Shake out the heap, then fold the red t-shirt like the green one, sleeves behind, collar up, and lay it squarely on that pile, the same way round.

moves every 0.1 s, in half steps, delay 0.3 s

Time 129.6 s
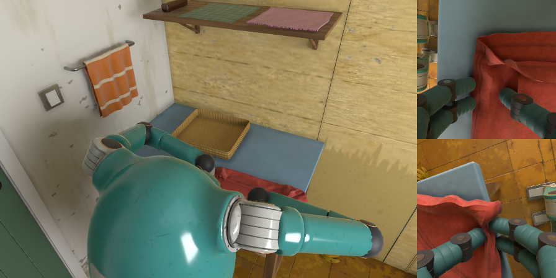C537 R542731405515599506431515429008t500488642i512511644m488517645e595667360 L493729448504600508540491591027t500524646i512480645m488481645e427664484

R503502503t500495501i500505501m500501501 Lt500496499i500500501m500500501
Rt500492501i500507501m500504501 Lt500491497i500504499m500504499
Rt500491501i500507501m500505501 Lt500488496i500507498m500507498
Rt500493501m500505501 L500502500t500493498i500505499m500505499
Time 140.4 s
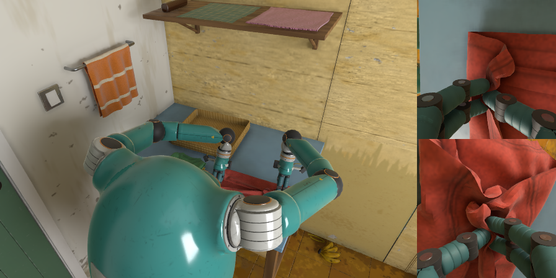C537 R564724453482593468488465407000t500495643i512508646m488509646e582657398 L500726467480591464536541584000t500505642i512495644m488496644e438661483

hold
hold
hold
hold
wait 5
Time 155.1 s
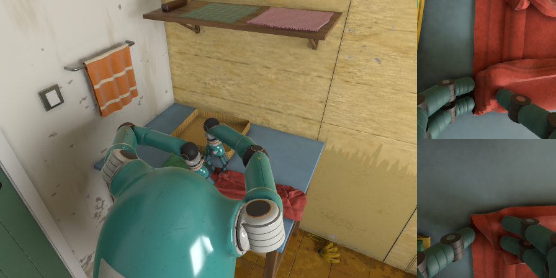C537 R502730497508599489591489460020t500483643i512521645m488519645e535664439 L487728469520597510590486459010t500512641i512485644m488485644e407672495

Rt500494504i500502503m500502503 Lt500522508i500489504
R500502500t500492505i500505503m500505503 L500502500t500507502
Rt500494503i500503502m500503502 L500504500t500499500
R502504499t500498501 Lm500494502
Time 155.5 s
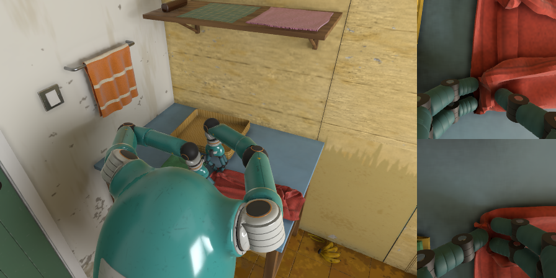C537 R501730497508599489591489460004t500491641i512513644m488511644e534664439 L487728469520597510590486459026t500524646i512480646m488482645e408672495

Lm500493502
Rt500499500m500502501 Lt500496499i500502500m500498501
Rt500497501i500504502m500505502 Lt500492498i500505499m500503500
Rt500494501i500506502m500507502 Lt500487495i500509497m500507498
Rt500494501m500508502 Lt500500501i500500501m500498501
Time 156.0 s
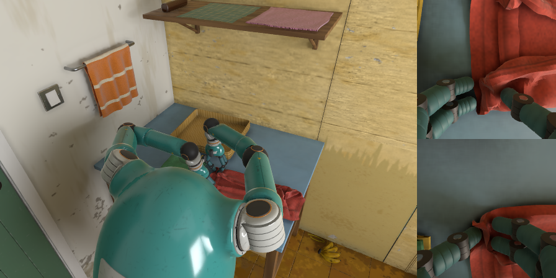C537 R501730497508599490591489460010t500486644i512514644m488512645e535664439 L487728469520597510590486459026t500524646i512479646m488482645e408672495

Ri500507502m500508502 Lt500504501i500498501m500495502
Rt500497501i500506502m500508502 Lm500493503
Rt500501500i500502501m500501501 Lt500501500i500500501m500496502
R503504501t500506498i500497499m500495499 L499504503i500501500
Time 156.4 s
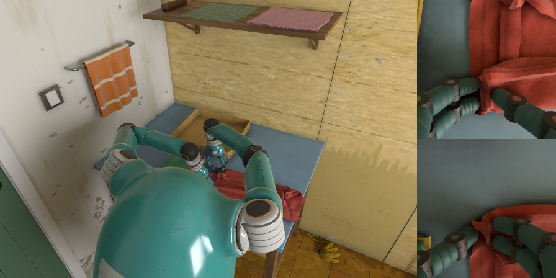C537 R501730497508599489591489460018t500481645i512516645m488516646e535664439 L487728469520597510590486459015t500516644i512483646m488485644e408672495

Rt500513496i500491498m500490497 Lt500493498i500505498m500501500
R500504500t500517493i500488496m500487495 Lt500488496i500509497m500505499
Rt500517492i500486495m500486494 Lt500481492i500515494m500512496
Rt500515493i500486495m500486495 L500502500t500478489i500518493m500517494
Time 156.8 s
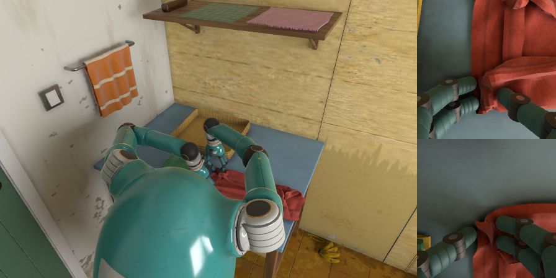C537 R501730497508599489591488460016t500483644i512517645m488516646e535664439 L487728469520597510590486459019t500519645i512482647m488485645e407672495

Rt500507497i500492498m500493498 Lt500486493i500513495m500513495
R500502500t500501501i500497501m500498501 L502502499t500495499i500506499m500506499
Rt500499502i500499501m500499501 Lt500500502i500501501m500501501
R500504500t500498502i500500501m500501501 Lt500506504i500497502m500497502
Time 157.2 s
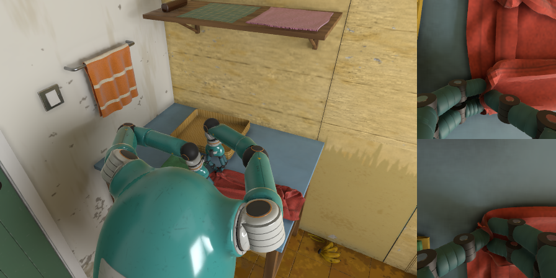C537 R501730497508599489591489460000t500495640i512509643m488507643e535664439 L487729469520597510590486459000t500505640i512493643m488493643e407672495

Rt500497502i500501501m500501501 L501504502i500497502
Rt500497502m500502501
Rt500497502i500502502m500502502 Li500499501
Rt500497502m500503502 Lt500501501m500497502
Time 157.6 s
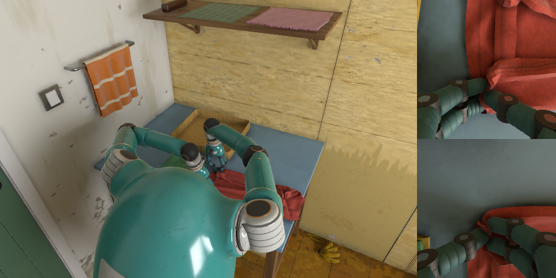C537 R501730497508599490591489460000t500493642i512509644m488507644e535664439 L487729469520597510590486459000t500507642i512492645m488492644e408672495

Rt500497501 L500502500t500501501
Rt500497501i500503501m500504501 Lt500503501i500498500m500495502
Rt500496501i500504502m500506502 L501504502t500504502i500497501m500494503
Rt500496501i500505502 Lt500505502i500496501
R502504499t500498501i500503502m500504502 Lt500502502i500499501m500495503
Ri500503502m500504502 L499504503t500501501m500494503
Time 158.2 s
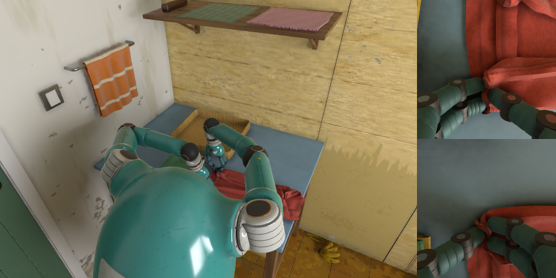C537 R501730497508599490591489460003t500489645i512509645m488508645e535664439 L487729469520597510590486459004t500512644i512489646m488492644e408672495

R503504501t500503499i500499500m500499500 Lt500495499i500504499m500498502
Rt500515493i500490496m500490496 Lt500485493i500512495m500507498
Rt500524487i500483492m500482492 Lt500476487i500518491m500514494
Rt500522488i500483492m500483492 L500502500t500481490i500515493m500512495
Rt500523485i500480490m500481490 L500502500t500476485i500519490m500518491
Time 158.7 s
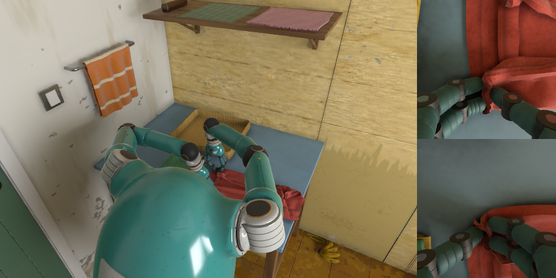C537 R501730497508599489591489460000t500491644i512509645m488508645e535664439 L487729469520597510590486459000t500509644i512491646m488493644e407672495

Rt500524484i500479489m500481490 Lt500475483i500520489m500520489
R500504500 Lt500475483i500521489
Ri500479489 L501504502t500475483
Rt500524484
hold
R500504500
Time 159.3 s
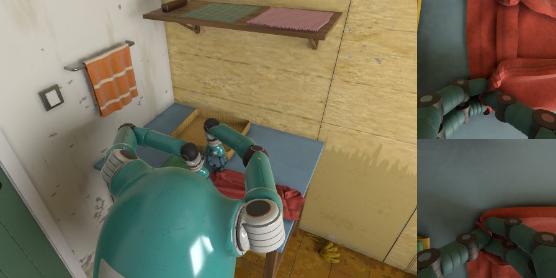C537 R501730497508599490591489460000t500495642i512507644m488504644e535664439 L487729469520597510590486459000t500505643i512494644m488494644e407672495

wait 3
R502494499 L504494498
R505482498501500502500 L505482498501500502500
R513466494 L511464495503500503500
R518452490502500504500 L516452493503500503500t500479487i500517492m500516492
R521446489504502505500i500479489 L522448490502500504500t500485491i500512494m500512495
R523446488 L524448490502500505500t500490495i500508497m500507497
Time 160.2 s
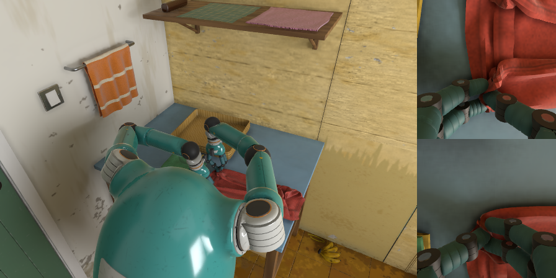C537 R503727497507599490591489460000t500495642i512507644m488503644e538662439 L488725469519598511590487459000t500505643i512494644m488494644e410671496

R527448486502500504500 L525450487504500505500t500491496m500507498
R530450485502500504500 L529450485503502503500i500507497
R533452481502502504500 L534452483502502504500t500490495i500508497
R535452480502502504500 L536454482502500505500m500508497
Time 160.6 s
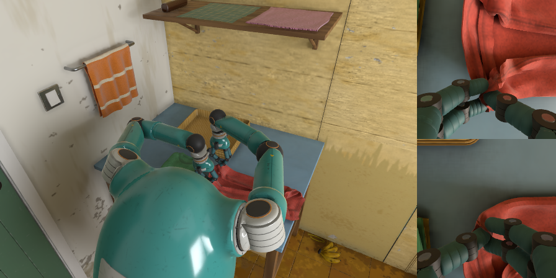C537 R509713494504600493591494459000t500495642i512506644m488503644e549657438 L494712466516598514590491458000t500506643i512494645m488494644e421666498

R539458480502500504500 L538458481t500489495e565462498
R541460480502500504500 L539460480503500503500e560444498
R543464479502502504500 L541464480503500503500e560440493
R544464476502502504500e548478475 L545466478502500504500i500509496e560438487
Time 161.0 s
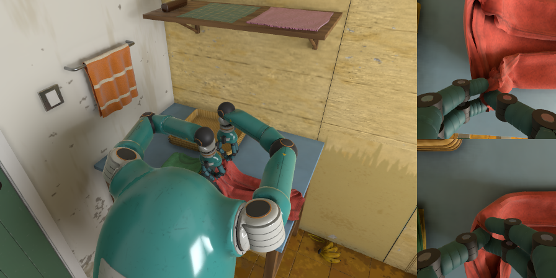C537 R515704490501600494591497458000t500495642i512506644m488503644e560653434 L501703462513598515591494458000t500506643i512494645m488495645e435659499

R546470475500500504500e548470470 L547470477502500504500e561450484
R549472476502500504500 L549472476503502503500
R550476474502502504500t500524484m500482490 L548476475502502504500e561472475
R550478474502502504500 L550478476502500504500e556458473
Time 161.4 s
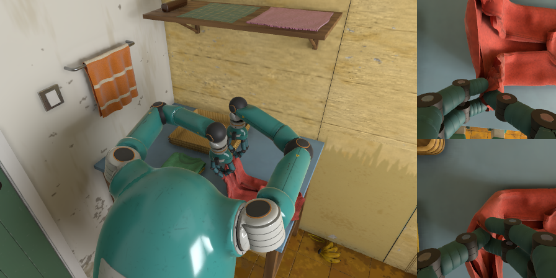C537 R525697486498600496591500458000t500495642i512506644m488503643e571648428 L510695458511598517591498458000t500506644i512494645m488494645e448646497

R552484473502500504500 L552484475503500503500e556460469
R554488474502500504500 L552488473503500503500
R556492473502500504500 L554494474503500503500
R553500472500500504500 L554498474503502503500
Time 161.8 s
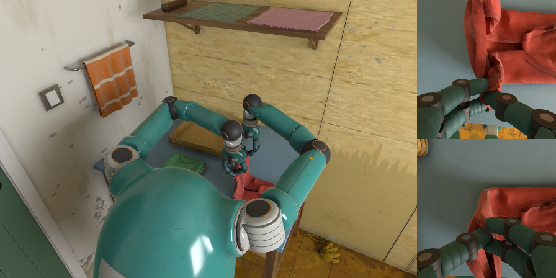C537 R536692480495600497590503457000t500495642i512506644m488502644e581646420 L522691452508598519590501457000t500506644i512494645m488494645e461639491

R553504472502502504500 L554502474503502503500
R554506474502502504500 L553506472503500503500
R554508474502502504500 L553508472503500503500
R553510472502500504500 L552512475502500504500
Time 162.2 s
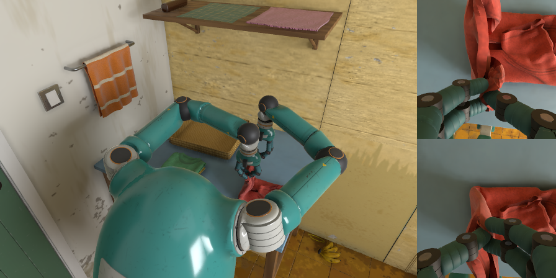C537 R550691474492600499590507456000t500495642i512506644m488502644e590647411 L535690446505598522590505457000t500506644i512494645m488494645e474637483

R552516473502500504500 L550518476502500504500
R550524476502502504500 L550524474503502503500
R549528476502502504500 L548528475503502503500
R547532477502500504500 L547532477503500503500
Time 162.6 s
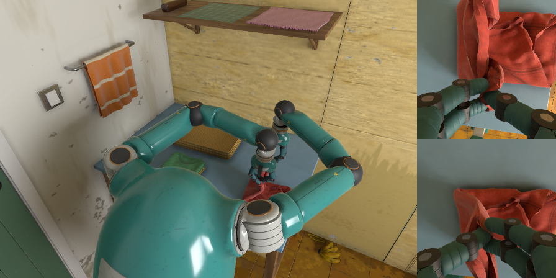C537 R560694469489599500589510456000t500495642i512506644m488502644e597649401 L545693441501597523590509457000t500506644i512494645m488494645e485638473

R543536479504500505500 L543536479503500503500
R539540480 L541540480503502503500
R538544481502502504500 L538544481503502503500
R536548482502502505500 L534548483503500503500
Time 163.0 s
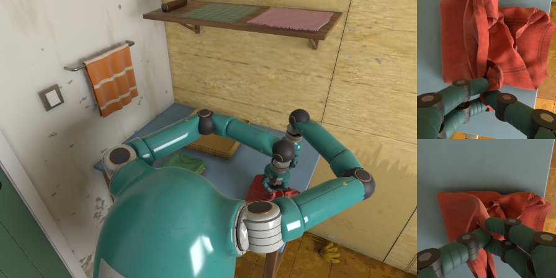C537 R571701464486599502588514455000t500495642i512506644m488502644e601652391 L555700436499597525589513457000t500506644i512494645m488494645e493641462

R533550486i500479489 L530550485503500503500
R527550488502500504500e505530476 L527550486503502503500
R522550490502502505500 L523550488
R518550490 L519550489503500501500
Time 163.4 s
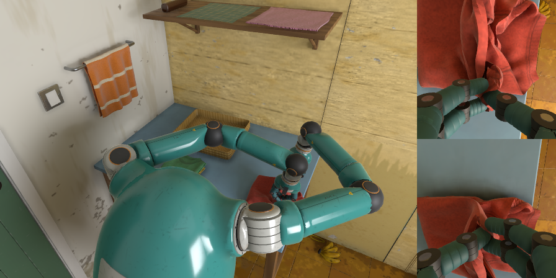C537 R578711460483598504587517455000t500495642i512506644m488502644e604657384 L563710432496596528589517457000t500506644i512494645m488494645e500647451

R515540494503500501500 L512540493503500503500
R509528496503500501500 L508528494
R504514498
L500504500
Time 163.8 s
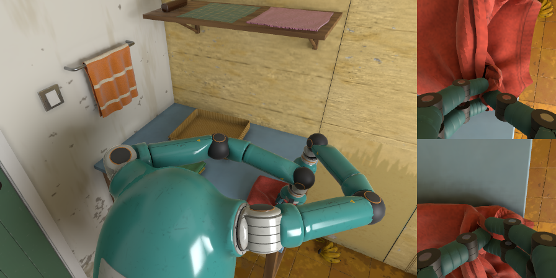C537 R583721458480598505587520454000t500495642i512506644m488502644e604662380 L567720430494595530588519457000t500506644i512494645m488494645e503653442

R498500501
hold
hold
hold
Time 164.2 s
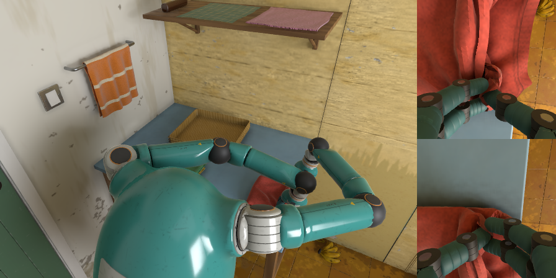C537 R583723458480598506586521454000t500495642i512506644m488502644e604663380 L567722430494595530588520457000t500506644i512494645m488494645e503654441

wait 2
R504500498 L505500498
R509502496 L511502495
R512504493 L514504492
R512502493 L516504491
R513502494 L514504492
R511502495 L512502493
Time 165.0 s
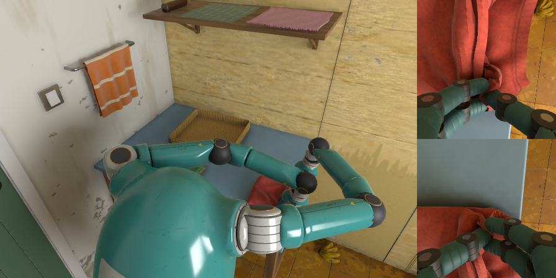C537 R584723457480598506586521454000t500495642i512506644m488502644e605663379 L569722430493595530588520457000t500506644i512494645m488494645e504655438

hold
R502500499
hold
hold
